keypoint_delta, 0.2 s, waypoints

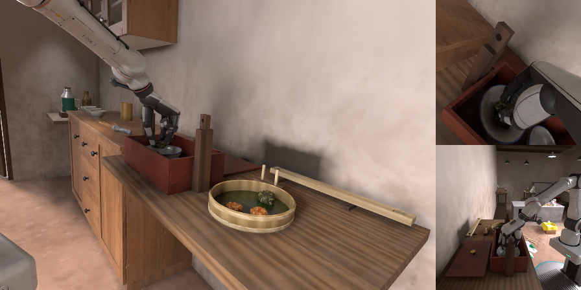R -207 209 919, 1 100 1, 61 -1 79, 18, tips 21 46 177, 33 85 178, 9 87 178, -14 58 90, -31 55 82. Base. Camera 307, 2 22 98, 100 -8 0

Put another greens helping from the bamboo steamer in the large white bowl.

R488536503503500504497500497t500502500i501499499m500499500r500499501l500500500 B500500500
